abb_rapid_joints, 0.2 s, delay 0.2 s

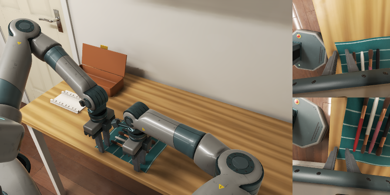R joints 92 1 -94 103 -90 86 -8, 469 124 13, 1 0 -100, 94 34 1, 27. L joints -52 128 39 139 90 -61 6, 411 289 13, 1 0 -100, 94 34 1, 27. Torso joints 550. Base. Camera 140 -330 778, 49 61 -61, 78 -63 -1
T_ROB_R: MoveAbsJ [91.7,0.9,-93.6,102.5,-89.8,86.1,-8.2], vmax, fine, tool0;
T_ROB_R: g_MoveTo 27.2;
T_ROB_L: MoveAbsJ [-51.9,127.7,38.7,139.1,90.3,-60.8,6.2], vmax, fine, tool0;
T_ROB_L: g_MoveTo 27.1;
Set_torso [549.7];
Set_base [0.0,0.0,0.0];

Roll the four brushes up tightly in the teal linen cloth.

T_ROB_R: MoveAbsJ [91.6,0.8,-93.7,102.1,-89.8,86.1,-8.6], vmax, fine, tool0;
T_ROB_R: g_MoveTo 9.4;
T_ROB_L: MoveAbsJ [-52.2,127.8,38.6,138.4,90.9,-60.7,5.3], vmax, fine, tool0;
T_ROB_L: g_MoveTo 9.3;
Set_base [-0.1,-0.2,0.0];
